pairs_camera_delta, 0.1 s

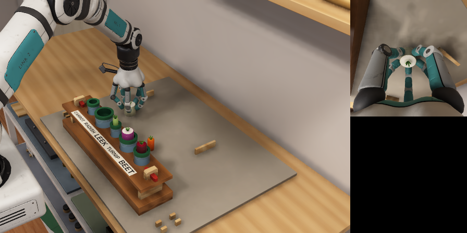R -157 -43 1483, -4 81 58, 96 -13 25, 36, tips 0 -27 147, 24 -8 148, 15 21 147, -16 21 148, -27 -8 147. Base. Camera 1729, 4 -82 -58

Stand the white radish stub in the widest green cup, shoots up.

position x=-1 y=-5 z=-5 grip=-14 thumb thumb_x=+0 thumb_y=+3 thumb_z=-1 index index_x=-4 index_y=+1 index_z=-2 middle middle_x=-2 middle_y=-3 middle_z=-2 ring ring_x=+4 ring_y=-5 ring_z=-2 little little_x=+2 little_y=+1 little_z=-1 | base forward=+0 left=+0 turn_left=+0.0
